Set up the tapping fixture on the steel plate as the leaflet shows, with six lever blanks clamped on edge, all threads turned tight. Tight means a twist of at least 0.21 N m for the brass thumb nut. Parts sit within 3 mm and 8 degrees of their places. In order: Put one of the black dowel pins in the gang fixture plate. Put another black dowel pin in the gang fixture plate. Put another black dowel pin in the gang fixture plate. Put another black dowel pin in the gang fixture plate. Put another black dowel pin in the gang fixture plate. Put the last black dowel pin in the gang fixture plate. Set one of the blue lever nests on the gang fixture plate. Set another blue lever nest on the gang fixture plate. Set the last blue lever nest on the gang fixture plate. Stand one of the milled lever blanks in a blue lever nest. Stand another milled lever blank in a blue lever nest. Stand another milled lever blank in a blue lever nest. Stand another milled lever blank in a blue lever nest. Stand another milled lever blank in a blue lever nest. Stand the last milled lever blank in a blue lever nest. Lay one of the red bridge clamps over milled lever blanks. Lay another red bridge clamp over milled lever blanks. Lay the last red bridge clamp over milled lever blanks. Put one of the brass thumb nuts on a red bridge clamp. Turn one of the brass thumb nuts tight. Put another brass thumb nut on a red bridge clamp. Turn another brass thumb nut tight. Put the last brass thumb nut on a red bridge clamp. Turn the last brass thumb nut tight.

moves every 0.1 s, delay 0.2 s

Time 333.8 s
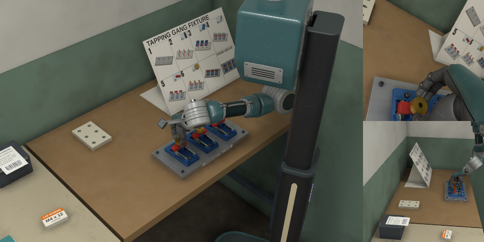C539 R501771560499600505470495595025t513528624i525568625m506568625r490543556l478542551e582736573

Rt501493500m500504500r501497503l500500503
Rt501494500i500503500m500502500r500498506l500499503
Rr500499504l501498506
Rr500500503
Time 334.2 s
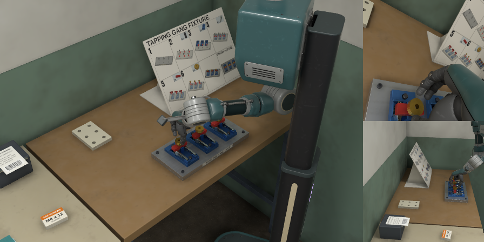C539 R501768560499600505470495595034t514523624i524572625m506573625r490541558l478541552e581736573

R500500499500498500500t501500501r500500505l501499505
R501504498500487500500t501505500i499498500m500498499r500500503l500500502
R501507498500474500500t500501500i500499500m500498500r500500503
R502506499501463500500t500503500i500498500m500498500r500500501
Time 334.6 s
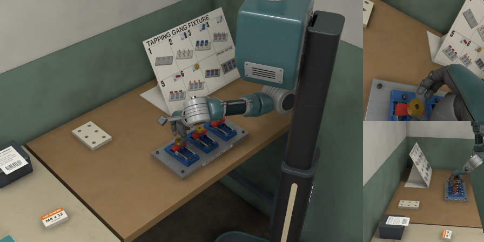C539 R501768560498600505470495595037t515521624i524573625m506574625r490540563l479539558e582736573

R501501500500458500500t500498500i500501500e512496558
R501499500500459500500t500499500
R501500500500466500500t500501500i500498500m500498500
R501504499500480500500t500505499
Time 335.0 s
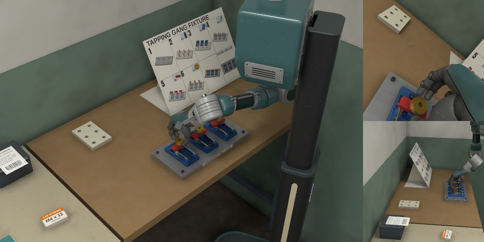C539 R501770560496600504431494572033t515523624i524571625m506571625r490540566l478539559e587735589

R500507498t500501500i500498500
Rt500504500i500495500m500495500
Rm501500500
R500500499500501500500i500495500
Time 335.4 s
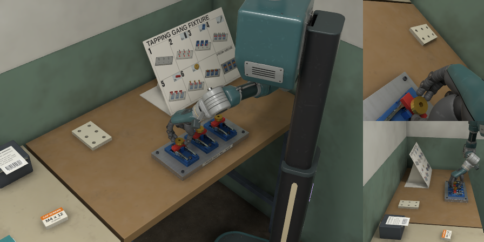C539 R501772560495600503412495546029t515525624i524570625m506570625r490540566l478539559e588733602

R501501499t500503501i500501500m500501500
R501501499500502500500t500503501i500501500
R501500499500502500500t500504500
R500500499500503500500t500509497i499493498m500495498
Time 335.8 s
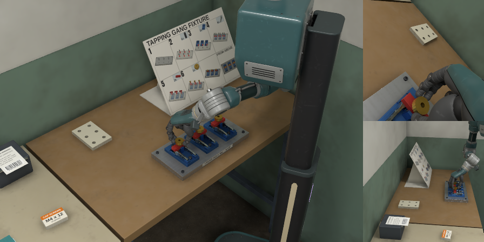C539 R501772560495600503412495547026t515528624i524567626m507570625r490540566l478539559e588733602

R500500499500504500500t502522491i498486496m500487495r500501498l501500498
R500500499500505500500t504533485i497480494m499481493r500500497
R500500499500505500500t504534484i497480494m499482493l501500497
R500499499500505500500t505535484i497480493m499482493r500500497
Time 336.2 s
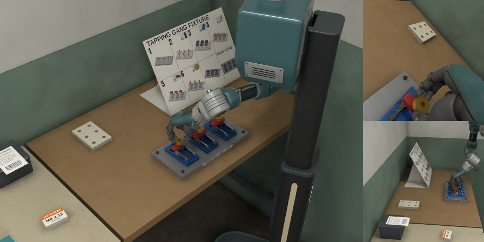C539 R501772560496600503414495551022t515531624i524567625m506569625r490540565l479539559e588733600

R501499499500506500500t506534484r500500497l501500498e498501495
R501500500501506500500t506532485i497482493m500483493r500500497l500500498
R500500499501505500500t506530487i496483494m500484494r500500497l500500498
R500500499500505500500t506528488i496484495m500485494l500500498
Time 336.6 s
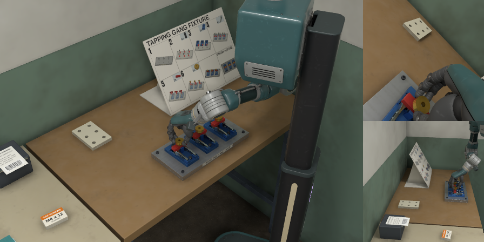C539 R501772560496600503418495557020t514532624i525565625m505568625r490540562l479539556e588734598

R501500500500505500500t506527489i497485495m500486495r500501497l500501498
R501500500500505500500t507526490i498486495l500501498
R501500500500505500500t507525490m500487495
R501500500500506500500t507524491r499501499l500501499
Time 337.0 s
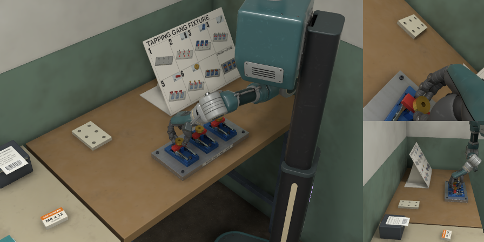C539 R501772560496600503422495562020t513531624i524565625m506569625r490540558l479540553e588734595

R501500499500506500500i497487496
R501500499501506500500r500501499l500501499
R501500500501505500500t508524491r500502499
R501500500500505500500t509524491
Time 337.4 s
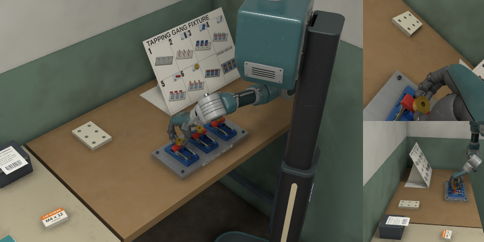C539 R501772560496600503426495568020t512531624i525565625m507569625r490541557l478541552e587735592

R501500500500506500500
R501500500500506499500
R502500501500505499500
R502500501500504500500t504525490i496487496m498485494
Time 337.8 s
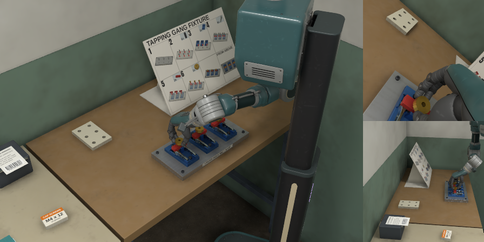C539 R501772560496600504431494572020t516532624i525564625m507569625r490543556l478542551e587735589

hold
hold
Rm500485494
Rt503519493i498490497m500488496
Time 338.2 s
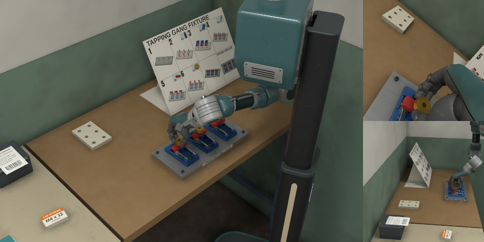C539 R500772559496600504435495575019t517532624i524563625m506569625r490543556l478542551e587735587

R503497501t501507498i500497499m500496499
R503493501t500499500i500501500m499500500
R503491501t500499500i500501500m499501500
R503489501t500499500i499501500m500502500
R502493500t500498500i499501500m500503500
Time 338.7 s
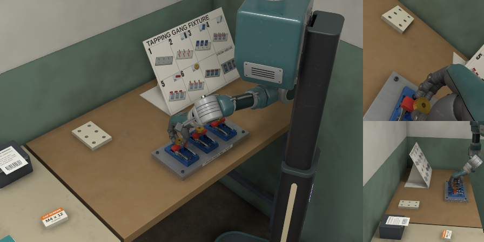C539 R500772560497600504435495576021t517531624i524565626m506570626r490543556l478542551e587735587

R500496499t499493500i500506500m500506500r500499501l500499501
R499498498t499491500i500507500m500504500r500499502
Rt498493501m501502500r500498506l501498505
Rm501498500r500499504l501499504
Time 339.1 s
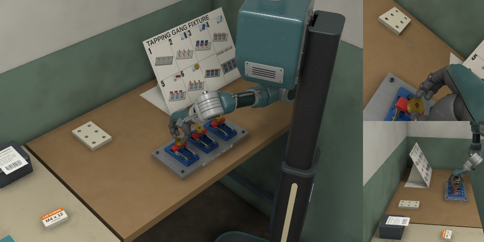C539 R501769560497600504435495576027t517528624i524568626m505573626r490543556l478541551e587735587

Rt499498500l501498504
R500501499500498500500t500501500i500499500m500497500r500498503l500500504
R500504500500489500500r500498503l500500504e501499518
R501507501501480500500t500501500r500499503e503496532
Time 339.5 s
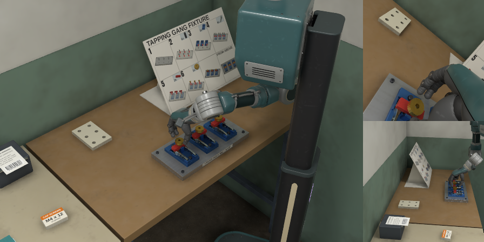C539 R501768560497600504435495576037t515521625i524573626m506574626r490541561l479539556e587735587

R501506501501475500500e504494538
R501503500500476500500t500503500i500497500m500497500r500501502e503493535
R500504499500485500500t500506499m500497499
R500507499t500502500m500498500
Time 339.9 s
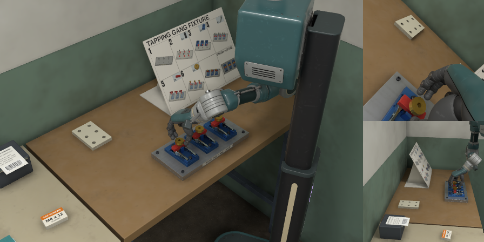C539 R501770560496600504420494559035t515522625i524572626m506572626r490539564l478539559e588734597

Rt500505500i500494500m500495500
R500503499
R500501499500501500500t500504500i500499500m500500499
Rt500501499i500497499m500498499
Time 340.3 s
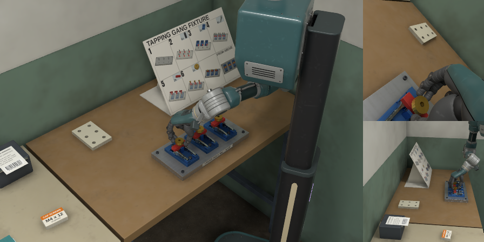C539 R501772560495600503412494548028t515526624i524568626m506569626r490540566l478539560e588733602

R501500499500502500500t501515495i499491497m500492497r500500499l501500499
R501500499500502500500t502528490i498483495m499484495r500500497l501500497
R501500499500503500500t504536484i497479493m499480492
R501500499500504500500r500500497
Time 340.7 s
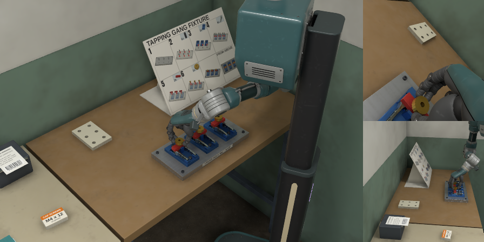C539 R501773561495600503413494549023t516529624i524566625m506568625r490540566l479539559e588733602

R501500499500505500500r500500497l500500498
R501500499500506500500t505533485i496481493m500483492l500500498
R501500499500506500500t505531487i496482494m500483493r500500497l501501498
R501500499500505500500t505528488i496483494m500484493r500500497l501501498
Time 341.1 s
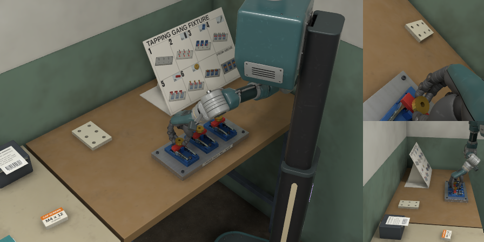C539 R501773560495600503416494554020t515531624i525565625m505566625r490540562l479539556e588734600

R501500499500505500500t505527490i497484495m500485494l500501498
R501500499500505500500t505525491i497485495m500486495r500501498l500500498
R501500499500505500500t505524491i498486495m500487495l500500498
R501500499500505500500t505523492r499501499l500501498
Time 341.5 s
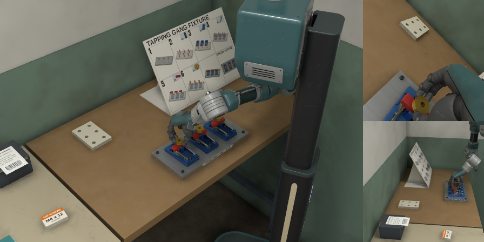C539 R501773560496600503420495559020t514530624i524565625m506567625r490540559l479540553e588734596

R501500499500506500500t506522492i497487496m499487495r499501499
R501500499501506499500i497487496
R501500499501506499500r500501499
R501500499500505500500t507523492i497486496m499486495r500502499
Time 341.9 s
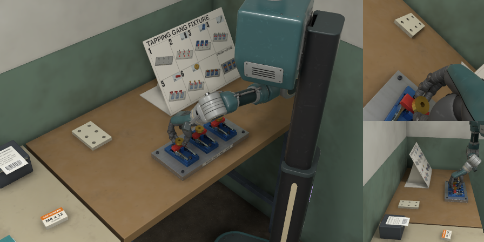C539 R501772560496600503424495565021t513530624i525565625m507567625r490541557l478541551e588735594

R501500500500505500500t507524491m499486494
R501500500500506500500
R501501499500506500500
R501501499500506500500t509524491i497486495
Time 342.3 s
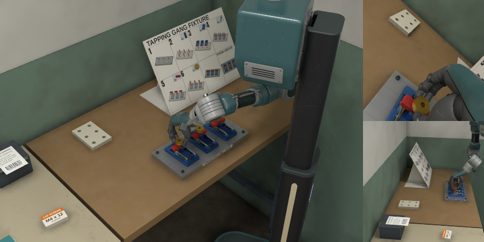C539 R501772560496600504428495570021t513530624i524565626m506567625r490543556l478542551e588735591

R502500500500506500500e497501496
R502500500500505500500
R502501500500504500500
hold
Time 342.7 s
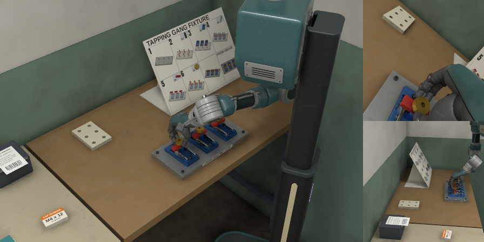C539 R501772560496600504434495575021t513530624i524565626m505567625r490543556l478542551e587735588

R502500500t511525490
Ri497486495
hold
R502500500501504500500t511526490i497485495
R502500499501507500500t512527490m500485494
R502500499500508499500
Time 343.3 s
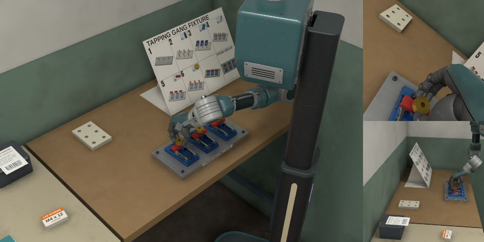C539 R501773560496600504436495576021t513530623i524564625m505567625r490543556l478542551e587736588

R502500500500508499500
R503501500500506500500t503524491
hold
Rt502522492
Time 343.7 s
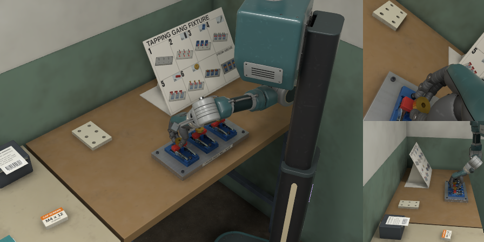C539 R500772560497600504442495581019t520531624i525563625m506568625r490543556l478542551e586736584

hold
R503500501t501517495i497490497m500488496
R503497501t501506498i499497499m500496499
R503494501t501500500i500501500m500501500
R503491500t501499500i500501500m500501500
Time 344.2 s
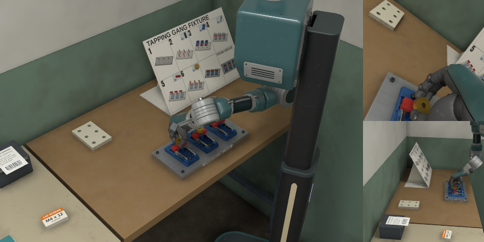C539 R500772560497600504444494583019t519531624i524563625m506568626r490543556l478542551e586736583

R502490500t500499500i500501500m500501500
R501492499t500498499i500500499m500502499
R500496499t499494500i500505500m500505500r500499501l500499501
R499498499t498492500i499507500m500505500r500500503l501497503
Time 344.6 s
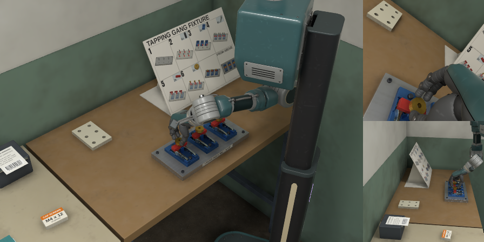C539 R501770560497600505445495583023t520529624i525566626m506569626r490543556l478542551e586736583

Rt497493501m500502500r500499504l500498505
Rt497496501r500497504
Rr500498505l500500502
R500500499500498500500t498501500i500499500m500498500r500499505l501500502
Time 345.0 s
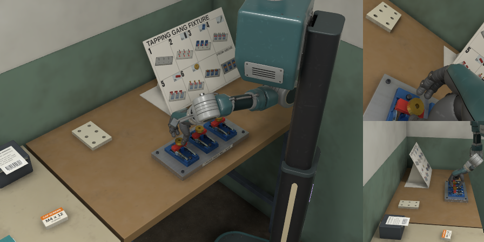C539 R501769560497600505445495583036t518522624i524572625m506574626r490542559l479539554e586736582

R501503499500489500500
R501506499500479500500r500500502l501500502
R501506500501473500500r500500502l500500502e506495539
R501503500500474500500t500503500i500497500m500497500r500500501l500500502e503494539
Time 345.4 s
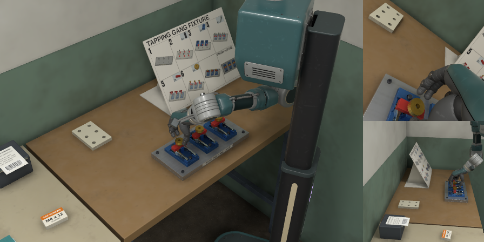C539 R501769560497600504440495580036t515521625i524572625m506572626r490540565l479539557e586736584

R501504500500484500500t500504499i500498499m500498499
R500506499500494500500t501512498i499495499m500494498r500500498l500500499
R500505498t500504500i500496500m500495500r499500500l500500501
R500503498500501500500t500502501i500500501m500501501r500500501
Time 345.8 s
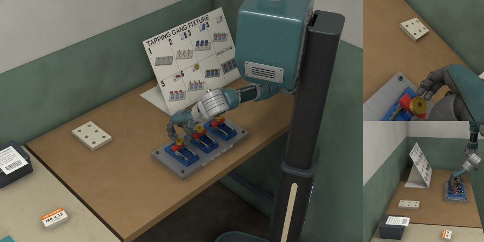C539 R501771561496600503418494557031t515524624i524570625m506570625r490540566l479539559e588734598

Rt500504499i500498500m500498500r500500501l501500501
R500501499500501500500t502520493i499491497m500491496r500500497l501501498
R500500499500502500500t504532486i498484495m499483493r500500497
Rt504533485i498483494m499483492r500500497l501500497
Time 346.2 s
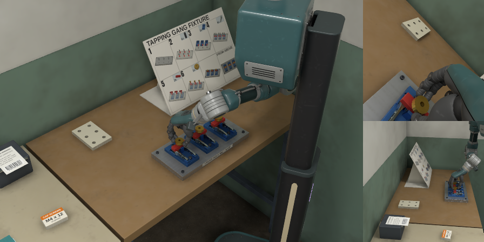C539 R501773560496600503418494557025t515529624i524569626m506569625r490540566l478539560e588734598

R500499499500503500500t503531487m499483493r500500497l501500498
R500499499500505500500t502523492i498487497m500487496l500500498
R500499499500505500500t503525490i497487496m500486495r500500497l500500498
R500499499500505500500t504528488i497485496m500484494r500500497l500500498
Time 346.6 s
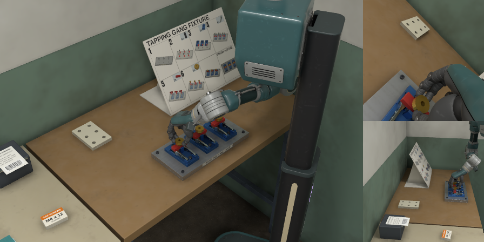C539 R501773560496600503419495559020t515532623i525567625m505567624r490540563l479539557e588734597

R500500499500505500500t505531486i497483495m500482493l500501498
R500500500500506500500t506532485i497483494m500482492r500501497l500501498
R501500500500505500500l500501498
R501500499501505500500t506531487m499482493l500501498
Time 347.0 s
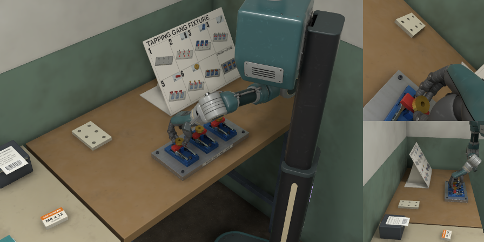C539 R501773560496600503424495564020t513531623i524566625m506568625r490540559l479540554e588735594

R501500499501505500500t507530487i498485495m499483493r500501499
R501500500500506500500
R501500500500506500500t508529487i498486495r500501499
R501500500500505500500t508528488m499484493r500501499
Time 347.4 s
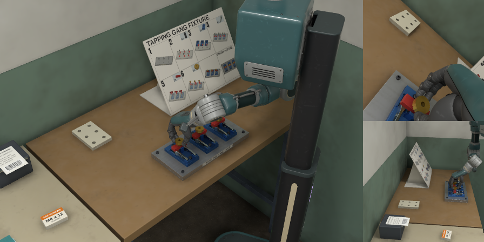C539 R501773560496600504428494569020t512531623i524566625m506568625r490541557l478541552e588735591

R501500500500505500500t508527489i497487496
R501500500500506500500t509527489m499484494r499501499
R501500500500506500500
R501500500500506500500
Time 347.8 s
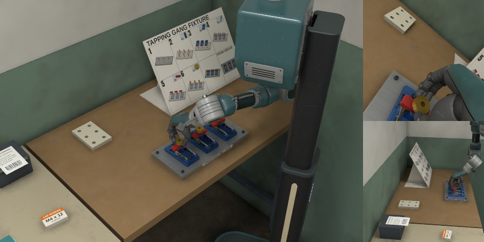C539 R501773560496600504433495574020t512531623i525565625m506568625r490542556l478541551e588735588

R501500500501506500500t510527490
R501500500501506499500t511526490
R501500500500506499500
R501500500500506500500t512526490e497501496
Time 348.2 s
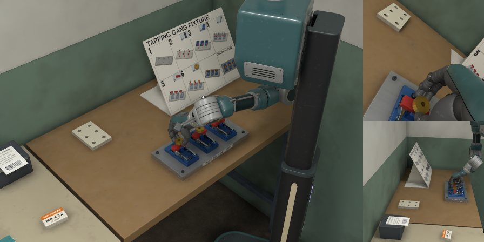C539 R501772560496600504438495578020t511531623i525565625m506568625r489543556l478542551e587735585

hold
hold
Rt514526490
hold
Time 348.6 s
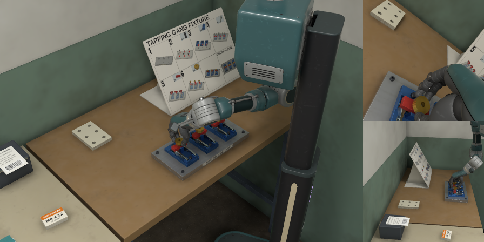C539 R501772560497600505443495582020t511531623i525565625m506568625r489543556l478542551e586736583

Rt511520493i497491497m500488495
R501496500t504507498i499497499m500496498
R501493500t500499500i500501500m500501500
R501490500t500499500i500501500
R501489499t500499500i500501500m500502500
R501493499t500499500i500502500m500503500
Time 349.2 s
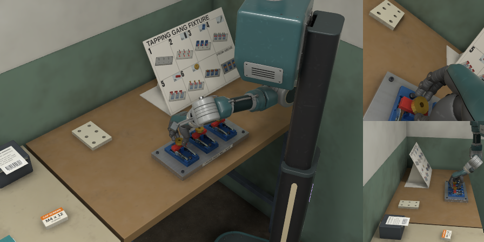C539 R501771560497600505443495582024t511529624i525567625m506569625r489543556l478542551e586736583

R500497499t502491500i500507500m500506500r500500503l500499502
R500499499t503492501i499505500m500504500r500499504l501498505
Rm500501500r500498507l500499504
Rt502497501
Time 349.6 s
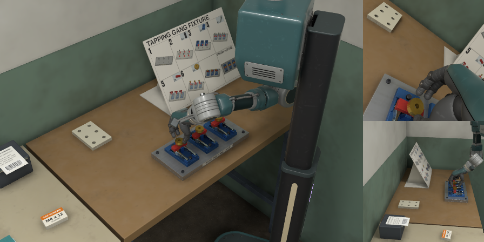C539 R501769560497600505444494583033t512525624i525571625m506574625r490542557l478541552e586736583

Rr500501503l500500502
R500498499t501498500i499503500m500501500r500500502
R500489499t501493500i499508501m500507500r500500502l501500502
R500477499t501498500i500502501m500502500r500499503l501500502
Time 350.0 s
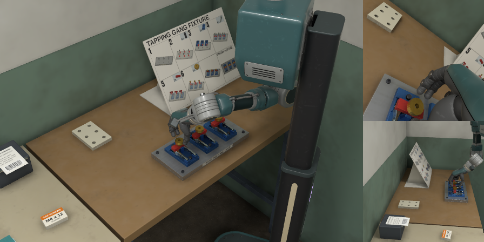C539 R501768560497600505444494583038t514520625i524573625m506574625r490541563l478540556e586736583

R503466498t500494500i500505500m500505500r500500502
R507460496t500491500i500508500m500509500r500499501
R511457495t500488500i500512500m500512500l500499501e503498479
R513458495e511495466
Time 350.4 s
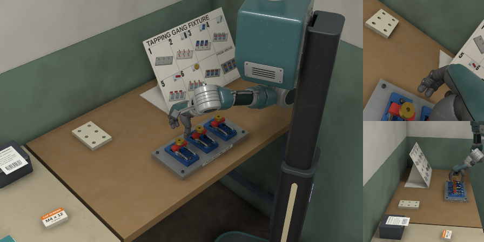C539 R502758560497600505444495583049t515515625i524579626m506579626r490541566l478540559e585736581

R512466495e509496471
R509477496e498499490
R504489499l501500500e494501502
hold
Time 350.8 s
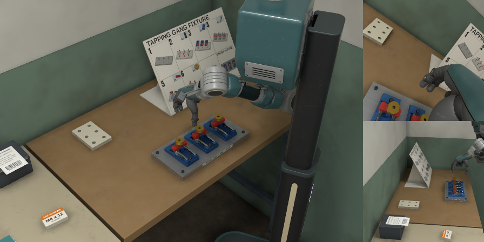C539 R506743558497600504444495583070t515504625i524589626m506589625r490540566l478539559e587735571

hold
hold
R500500498
hold
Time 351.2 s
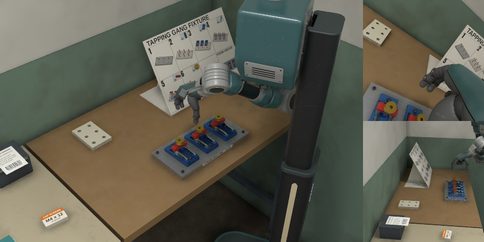C539 R507741558497600504444495583071t515504625i524589626m506590625r490540566l479539559e586735571

hold
hold
hold
hold
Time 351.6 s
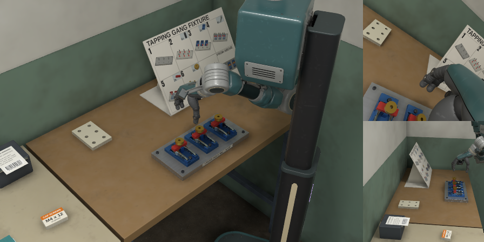C539 R507741558497600505444495583071t515504625i524589626m506590625r490540566l479539559e586735571

hold
hold
hold
hold
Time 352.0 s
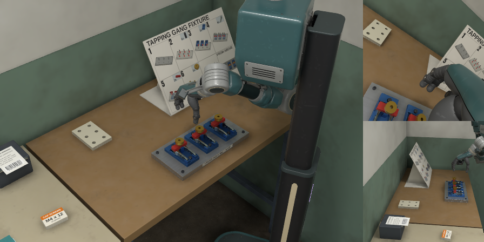C539 R507741558497600505444495583071t515504625i524589626m506590625r490540566l479539559e586735571

done
